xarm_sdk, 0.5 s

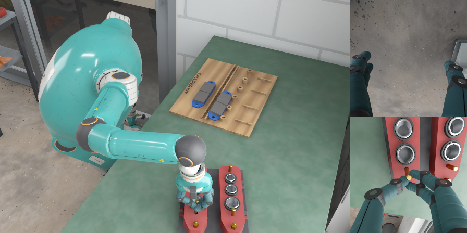R 301 -683 955, 10 6 -99, 98 -16 9, 0, tips 0 -8 145, 12 10 148, -12 2 144. L 85 354 217, 0 0 -100, 0 -100 0, 126, tips 0 75 145, 12 -74 147, -12 -74 147. Base. Camera 191 -1252 1812, 7 73 -68, 100 -10 0
right.set_servo_cartesian([301.0, -683.2, 955.3, 174.9, -4.2, 81.2])
right.set_gripper_position(0)
right.move_thumb(0.0, -7.9, 144.8)
right.move_index(11.5, 9.7, 147.5)
right.move_middle(-11.5, 1.6, 143.9)
left.set_servo_cartesian([85.1, 353.6, 217.1, -179.7, 0.1, 0.0])
left.set_gripper_position(850)
left.move_thumb(0.0, 75.1, 145.4)
left.move_index(11.5, -74.1, 146.5)
left.move_middle(-11.5, -74.1, 146.5)
base.move(0.0, 0.0, 0.0)

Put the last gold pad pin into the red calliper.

right.set_servo_cartesian([300.9, -682.6, 949.5, 174.8, -4.3, 81.3])
right.move_thumb(0.0, 0.1, 141.8)
right.move_index(11.5, -5.0, 140.8)
right.move_middle(-11.5, 0.3, 143.1)
